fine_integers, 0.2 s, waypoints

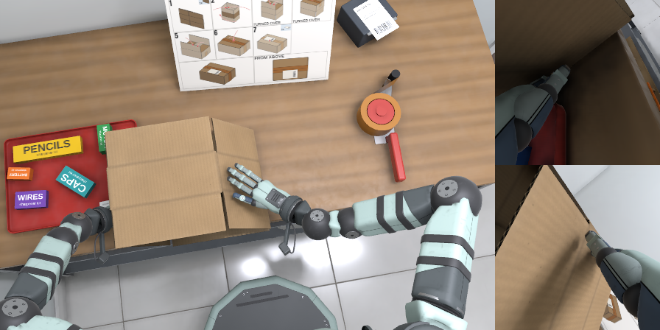R 451 1 84, 35 34 -87, 63 61 49, 22, tips 46 87 62, 21 114 88, 4 129 86, -15 122 82. L 462 314 -15, 1 -2 -100, -42 91 -3, 25, tips 47 -87 62, 22 -120 81, 3 -130 83, -15 -122 81. Base. Camera 231 59 1222, 25 -5 -97, -18 -98 1
45131,129,8393,11136,26369,6828,2197,4631,8720,6235,2051,11439,8836,382,12914,8578,-1472,12187,8179,46174,31391,-1478,-6757,30651,-397,2513,4701,-8742,6214,2219,-12024,8138,271,-13005,8302,-1469,-12200,8143,0,0,0

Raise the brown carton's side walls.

44724,-376,8742,12427,26939,8429,2192,4707,8733,6236,2133,11660,8467,414,12912,8600,-1467,12186,8181,46173,31394,-1570,-6750,30683,-297,2464,4702,-8748,6209,2274,-12119,8025,372,-12715,8706,-1457,-12163,8216,-4,-2,-1
